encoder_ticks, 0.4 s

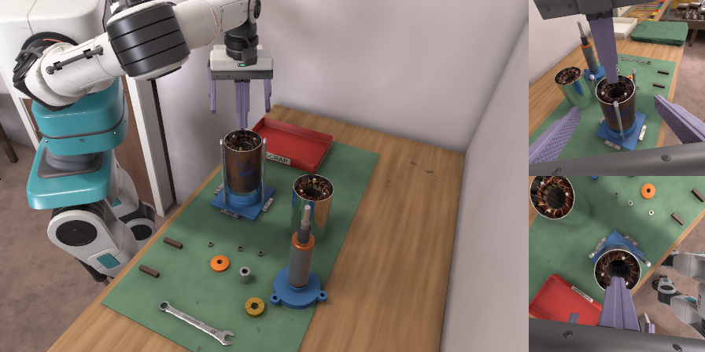R joints 128 45 -119 112 -66 81 159, 411 -205 246, 0 0 -100, -98 18 0, 0. L joints 101 23 -108 95 -32 35 -63, 423 -128 239, -15 -81 -57, -98 18 0, 125. Torso joints 386. Base. Camera 251 -954 737, 21 73 -65, 97 -26 2
3502,2559,698,3320,1298,2968,3852,0,3196,2310,814,3125,1688,2445,1333,125,386,0,0,2048

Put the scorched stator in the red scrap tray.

3490,2578,684,3337,1274,2953,3852,0,3119,2301,801,3107,1656,2411,1290,125,386,0,0,2048
